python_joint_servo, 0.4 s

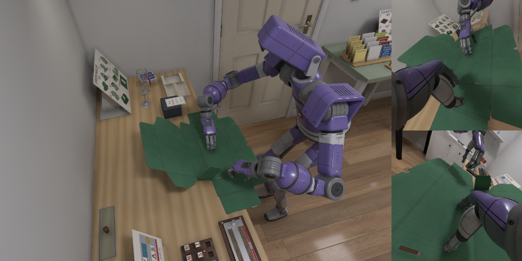R joints 72 38 -51 96 82 -70 -46, 486 -80 815, 2 3 -100, 8 100 3, 96, tips 15 -11 123, 21 105 125, 4 107 125, -13 107 122. L joints 37 40 2 120 70 -84 -24, 440 216 875, 2 -10 -99, -63 77 -9, 35, tips 15 -22 124, 21 -72 125, 4 -72 125, -12 -73 121. Torso joints 395. Base. Camera 781 787 1820, -17 -68 -71, -97 26 -2
right.servo_j([1.262, 0.667, -0.886, 1.677, 1.428, -1.215, -0.797])
right.gripper.move(0.096)
right.move_thumb(0.015, -0.011, 0.123)
right.move_index(0.021, 0.105, 0.125)
right.move_middle(0.004, 0.107, 0.125)
right.move_ring(-0.013, 0.107, 0.122)
left.servo_j([0.652, 0.707, 0.029, 2.088, 1.222, -1.472, -0.426])
left.gripper.move(0.035)
left.move_thumb(0.015, -0.022, 0.124)
left.move_index(0.021, -0.072, 0.125)
left.move_middle(0.004, -0.072, 0.125)
left.move_ring(-0.012, -0.073, 0.121)
torso.move(0.395)
base.move(0.000, 0.000, 0.000)

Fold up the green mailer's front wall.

right.servo_j([1.260, 0.650, -0.909, 1.647, 1.405, -1.219, -0.798])
right.move_thumb(0.014, -0.008, 0.123)
right.move_index(0.021, 0.107, 0.124)
right.move_middle(0.002, 0.107, 0.127)
left.servo_j([0.659, 0.713, 0.023, 2.076, 1.239, -1.473, -0.466])
left.gripper.move(0.036)
left.move_thumb(0.015, -0.022, 0.125)
left.move_middle(0.004, -0.073, 0.125)
